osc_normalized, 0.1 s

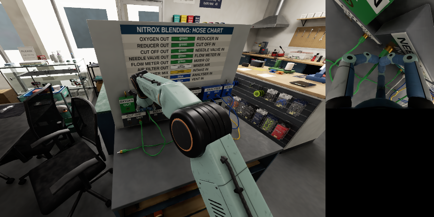R 692 93 174, 46 -12 -88, 24 -94 25, 3, tips 0 -10 132, 7 3 126, -6 9 132. Base. Head -17 32. Camera 69 183 562, 81 -25 -53, -30 -95 0

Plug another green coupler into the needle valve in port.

[-0.011, 0.002, -0.004, 0.000, 0.000, 0.000, 0.45, 0.000, -0.019, 0.003, 0.018, 0.012, 0.006, -0.019, 0.000, 0.001, 0.000, 0.000, 0.000, 0.000, 0.000]
